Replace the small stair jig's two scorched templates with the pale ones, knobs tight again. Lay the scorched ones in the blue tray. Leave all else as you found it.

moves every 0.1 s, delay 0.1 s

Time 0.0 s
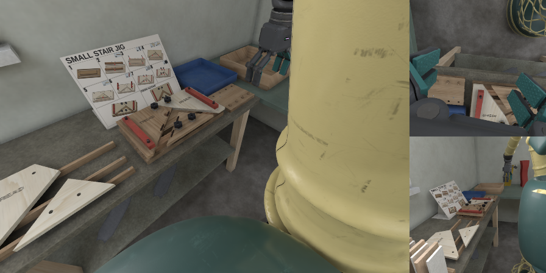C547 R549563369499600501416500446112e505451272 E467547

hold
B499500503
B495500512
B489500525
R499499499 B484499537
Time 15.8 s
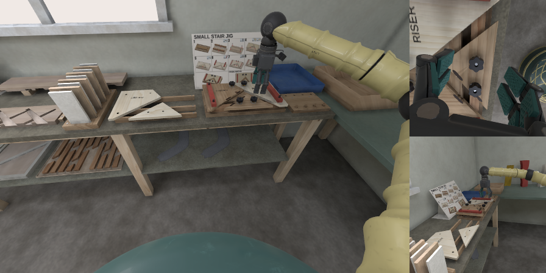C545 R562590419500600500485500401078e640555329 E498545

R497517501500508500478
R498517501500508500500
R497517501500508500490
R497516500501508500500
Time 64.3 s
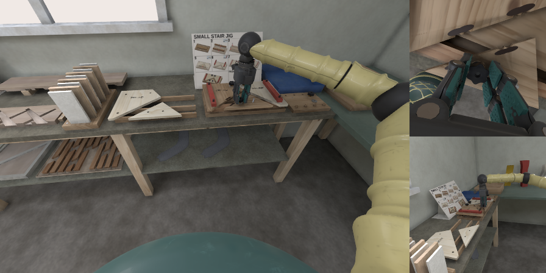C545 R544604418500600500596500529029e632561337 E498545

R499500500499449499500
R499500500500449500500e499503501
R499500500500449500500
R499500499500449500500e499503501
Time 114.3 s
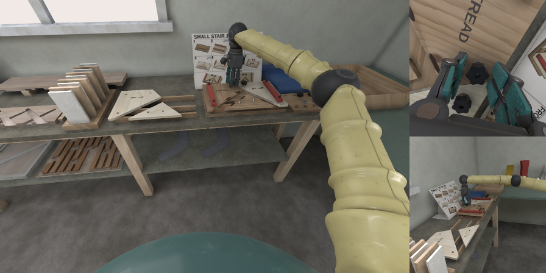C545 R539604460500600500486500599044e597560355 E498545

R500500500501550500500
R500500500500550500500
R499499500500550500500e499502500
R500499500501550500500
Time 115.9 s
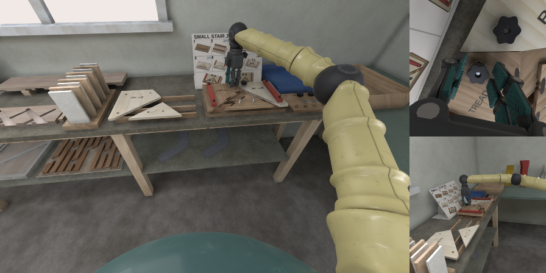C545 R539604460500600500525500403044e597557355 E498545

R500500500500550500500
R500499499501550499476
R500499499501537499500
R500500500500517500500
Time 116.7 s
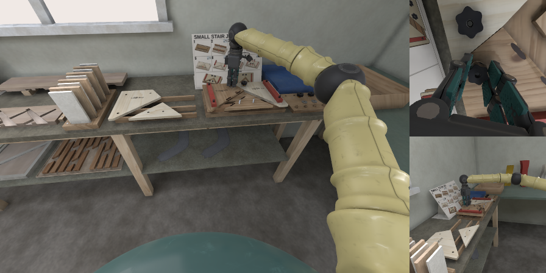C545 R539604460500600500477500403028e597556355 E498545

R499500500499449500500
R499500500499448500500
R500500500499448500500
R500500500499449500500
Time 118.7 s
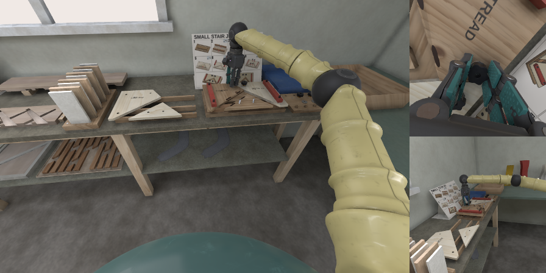C545 R539604460500600500451500587028e597560356 E498545

R500500500500449500500e499504502
R500500500500449500500
R499500500499448500500
R499500500499456499516
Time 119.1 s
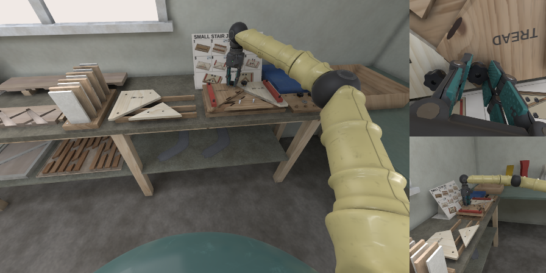C545 R539604460500600500404500528028e597561356 E498545

R499500500500476499500
R500500500500492500500
hold
hold
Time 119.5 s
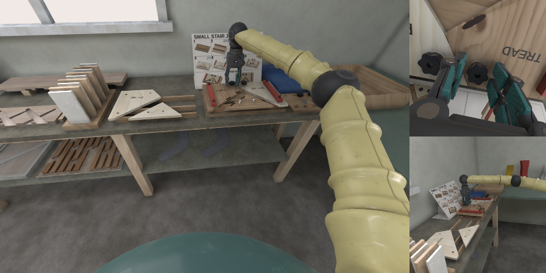C545 R539604461500600500400500497044e597561356 E498545

hold
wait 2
R499500499500521500500
R499500499500542500500
R500499500500549500500
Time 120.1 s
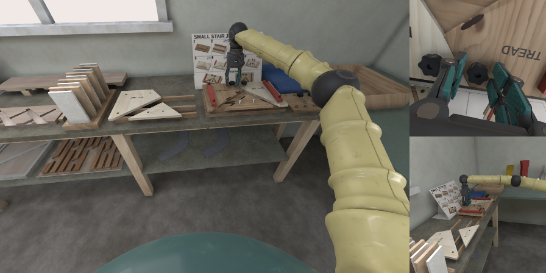C545 R539604460500600500400500509044e597561356 E498545

R500499500500550500500e500502500
R500500500500550499500
R500501500500550499500
R499499500501550500500
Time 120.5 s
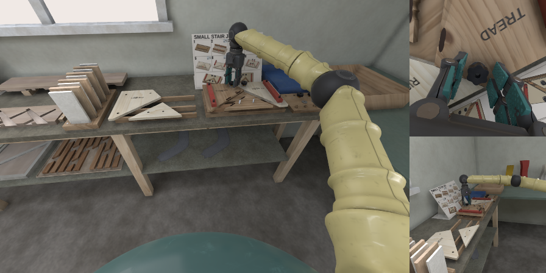C545 R539604460500600499433500574044e596561356 E498545

R500499499501550500500
R500500499501549500500
R500500500500549500500
R499499500500550500500e499502500
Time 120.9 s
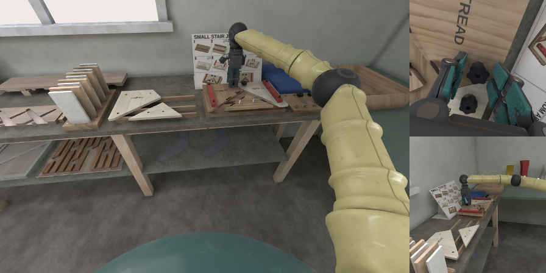C545 R539604460500600500502500600044e597560355 E498545

R499499500501550500500
R500500500501550500500
R500500500500550500500
R499500500500550500500
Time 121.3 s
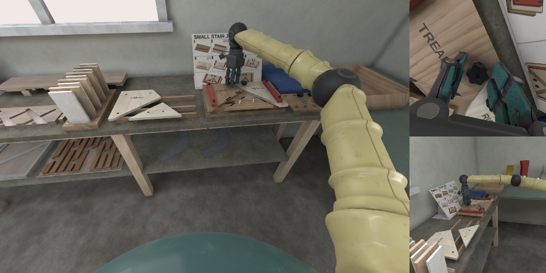C545 R539604460500600500570500572044e597560355 E498545

R499500500501549500500
R501499499501550500500
R501499499500550500500
R499499500500550500500e499501500
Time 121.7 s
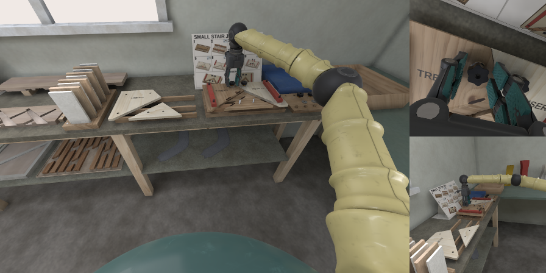C545 R539604460500600500600500505044e597559355 E498545

R499499500500549500500
R500499500500549500500
R500499500501550500500
R499500499501550500500
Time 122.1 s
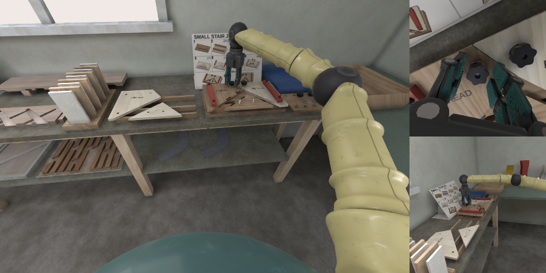C545 R539604461500600500576500436044e597558355 E498545

R500500499500550500500
R500499500500550500500
R499499500500550500500e499499500
R499500500500550500500
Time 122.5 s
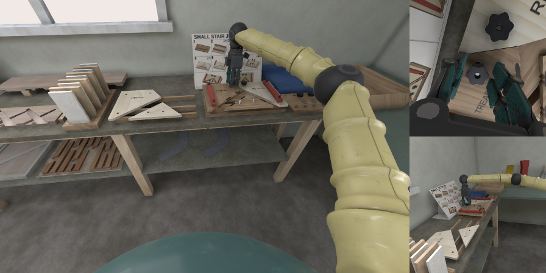C545 R539604460500600500511500401044e597557355 E498545

R500500500500550500500
R500499500500540500476
R500499499500521499500
R500500500500497499500
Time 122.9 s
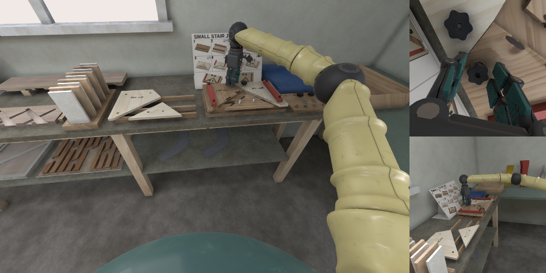C545 R539604460500600500445499417044e597556355 E498545

R499500500500471500500
R500500500500454500500
R500500500500448500500
R500500500500448500500
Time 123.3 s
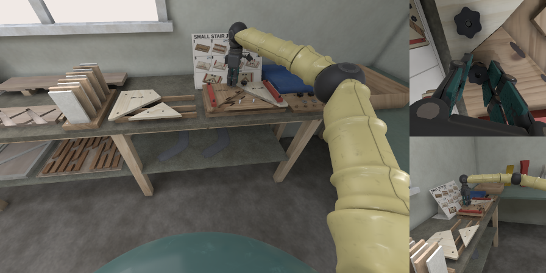C545 R539604460500600500475500403028e596556355 E498545

R500500500499448500490
R500500500499449500500
R499500500499449500500
R499500500499448500500
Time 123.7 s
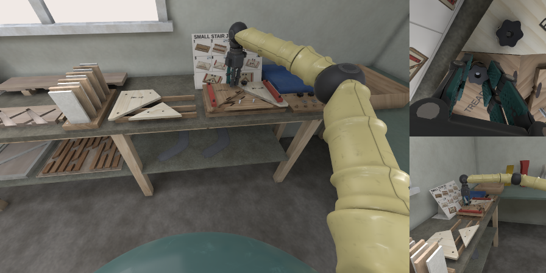C545 R539604460500600500550500413028e597556355 E498545

R499500500499448500500
R500500500499449500500
R500500500499449499500e499504500
R500500500499448499500
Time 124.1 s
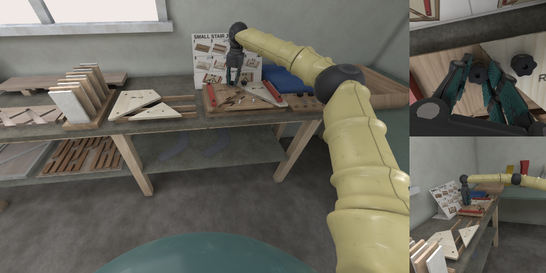C545 R539603460499600500596501473028e597557355 E498545

R499500500499448499500
R499500500500449499500
R499500500500449500500
R500500500500448500500
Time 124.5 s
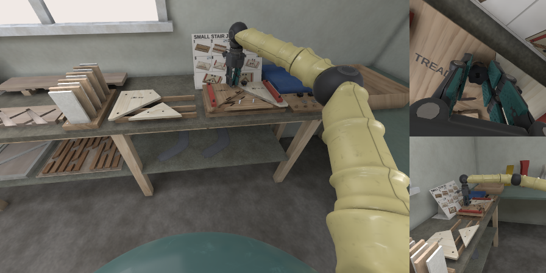C545 R539604460500600500588500548028e597558355 E498545

R500500500500448499500e500506501
R500500500499448499500
R499500500499448500500
R499500500500449500500
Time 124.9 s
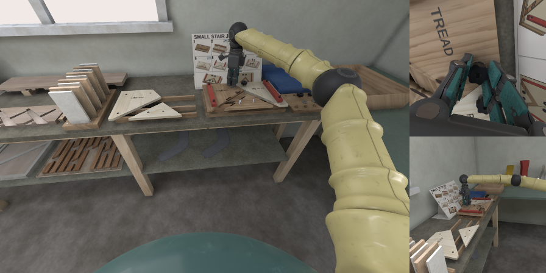C545 R539604460500600500528500596028e597560355 E498545

R499500500500449500500
R500500500499449500500
R500500500499448500500
R499500500499448499500
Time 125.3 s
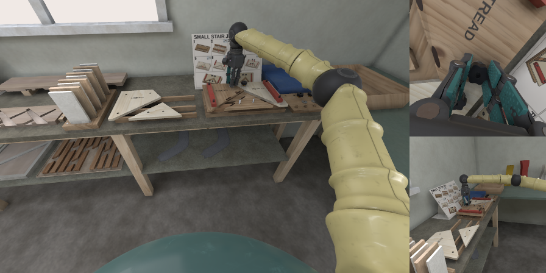C545 R539604460500600500453500588028e597560355 E498545

R499500500499449499500
R499500500499449499500e498504500
R500500500499453499516
R500500500499471499500
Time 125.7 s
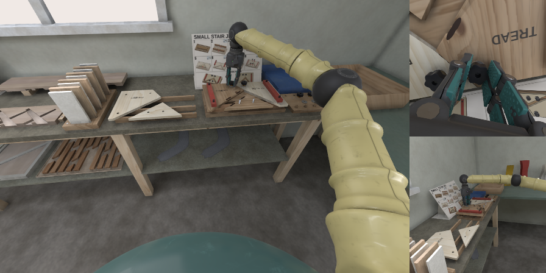C545 R539603460499600500405499531028e597560355 E498545

R499500500500490499500
R499500499
R500500499500500500500
hold
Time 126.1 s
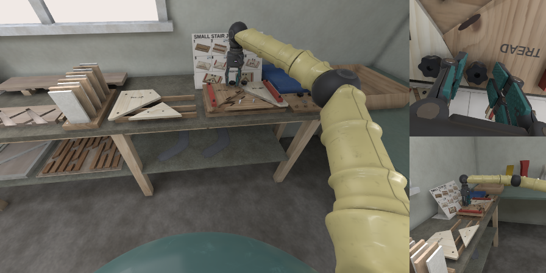C545 R539603460500600500400500505044e597560356 E498545

hold
hold
hold
R500499500500521500500
R500499500500542500500
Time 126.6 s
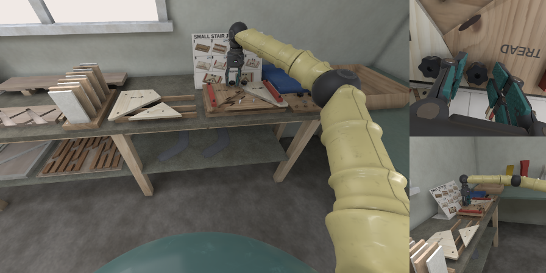C545 R539603460500600500400500509044e597560355 E498545

R500499500500550500500
R500500500500551500500
R500500500501551500500
R499499500501551500500e501501500
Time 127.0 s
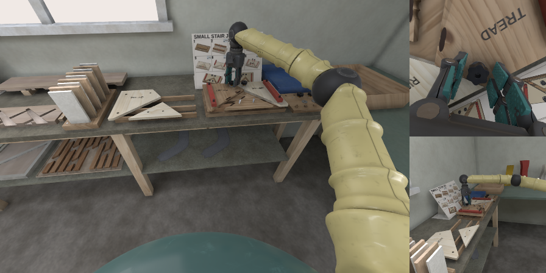C545 R539604460500600500433500574044e597559355 E498545

R500499499500551500500
R500500499500551500500
R500500500500551500500
R499499500500550500500
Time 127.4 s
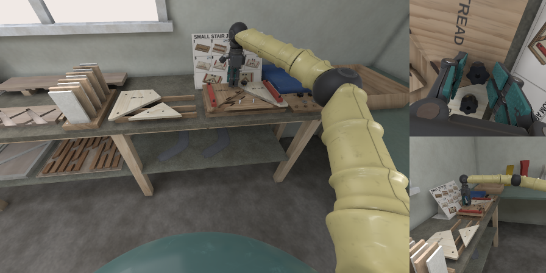C545 R539604460500600500504500600044e597559355 E498545

R499499500500550500500
R500499500501551500500
R500499499501551500500e502501500
R500499499500551500500
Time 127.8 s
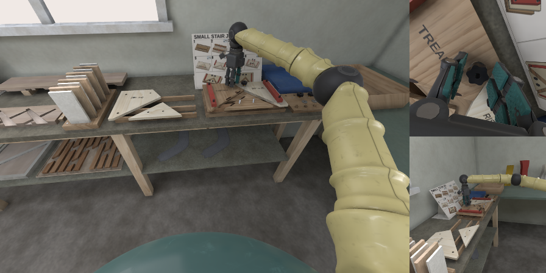C545 R539604460500600500572500570044e597558355 E498545

R499500500500551500500
R499500500500551500500
R500499500500550500500
R500499500501550499500
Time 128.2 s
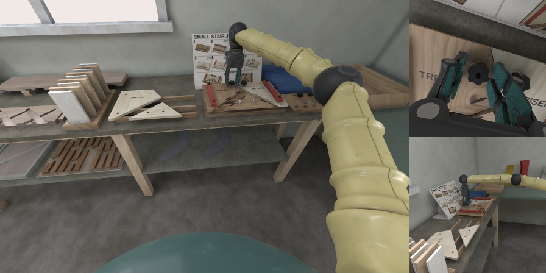C545 R539604460500600500600500500044e597558355 E498545

R500500500501551499500
R500500499500551500500
R500500500500551501500e501500499
R500500500501551500500
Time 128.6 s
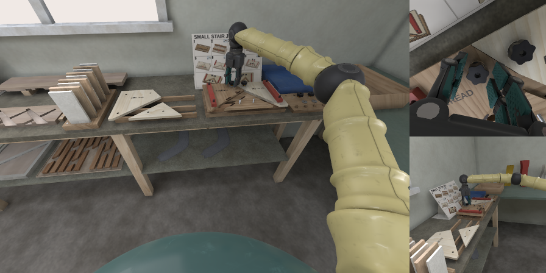C545 R539604460500600500572500431044e597556355 E498545

R500500500501550500500
R499499499500550500500
R499499499500549500476e499501501
R499499500500534500500
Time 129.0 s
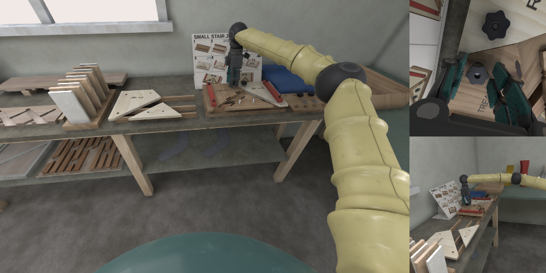C545 R539604460500600500505500400044e597555355 E498545

hold
R500499500500486500500
R500499500500463500500
R500499500500451500500
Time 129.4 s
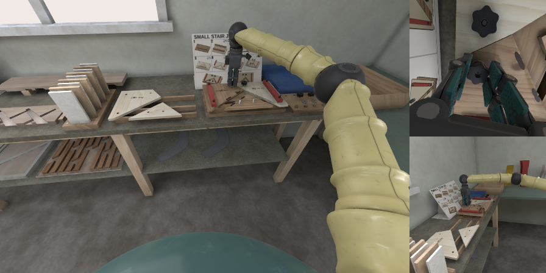C545 R539604460500600500501500400029e597556355 E498545

R500499500500449500500
R500499500500449500500
R500500500500448500500
R500500500499448500500
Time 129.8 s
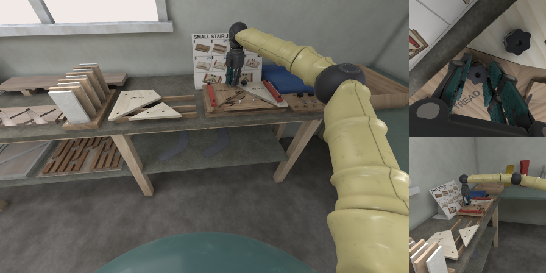C545 R539604460500600500570500428029e597556355 E498545

R500500500499448499500e498505501
R500500500500449499500
R500500500500449499500
R500500501499449499500
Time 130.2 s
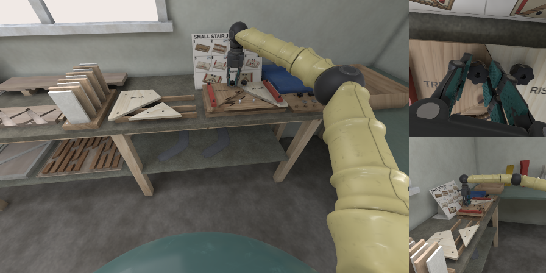C545 R539603460499600500600501498029e597558355 E498545

R499500501499449499500
R499500500500448499500
R499500500500448500500
R499500500499449500500e499504500
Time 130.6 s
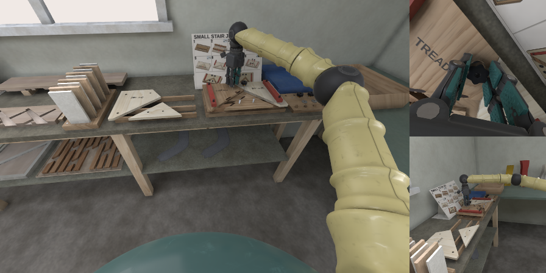C545 R539603460500600500573500569029e597558355 E498545

R499500500500449500500
R499500500500449500500
R499500500499449500500
R499500500499448499500
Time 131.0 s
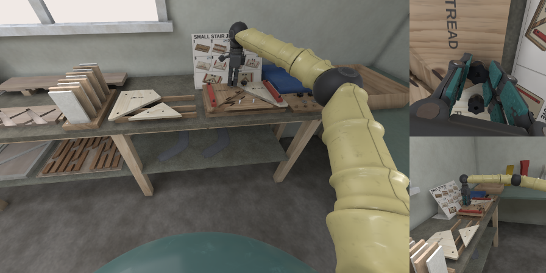C545 R539603460500600500505500600029e597559355 E498545

R499500499500448499500
R499500499499449500500e499504501
R499500499499449499500
R499500499499448499500
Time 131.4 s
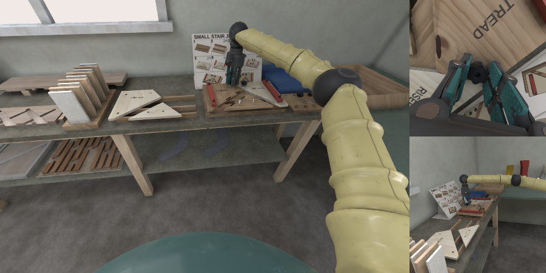C545 R539603460500600500434499575029e597560355 E498545

R499500499499449499500
R499500499499449499500
R499500499499448499500
R499500499499448499500e497504502
